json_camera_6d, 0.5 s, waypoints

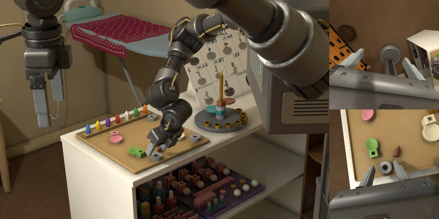R -27 136 1828, -33 59 74, 78 -28 56, 53. L -208 -6 989, 3 91 40, 2 -40 91, 110. Camera 1688, -3 -91 -40
{"right": {"position": [-0.027, 0.136, 1.828], "rotation": [-0.538, -0.757, 0.370, 0.778, -0.276, 0.565], "gripper": 0.053}, "left": {"position": [-0.208, -0.006, 0.989], "rotation": [-0.999, 0.021, 0.031, 0.020, -0.404, 0.914], "gripper": 0.110}}

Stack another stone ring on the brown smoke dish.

{"right": {"position": [-0.027, 0.158, 1.837], "rotation": [-0.537, -0.756, 0.374, 0.777, -0.271, 0.568], "gripper": 0.053}, "left": {"position": [-0.208, -0.006, 0.989], "rotation": [-0.999, 0.023, 0.027, 0.016, -0.404, 0.915], "gripper": 0.110}}
